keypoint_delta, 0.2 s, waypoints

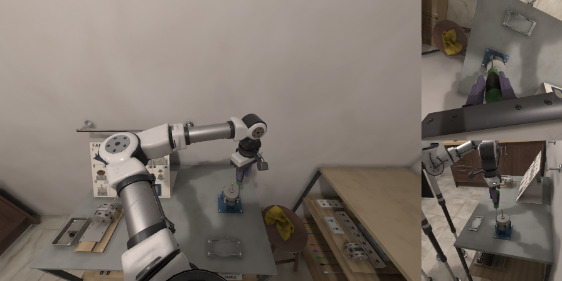R 129 442 377, 0 100 0, -85 0 -53, 29. Base. Camera 707, 0 58 81, 100 0 0

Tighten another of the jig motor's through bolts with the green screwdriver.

R500501500498500474502500526 B500500500
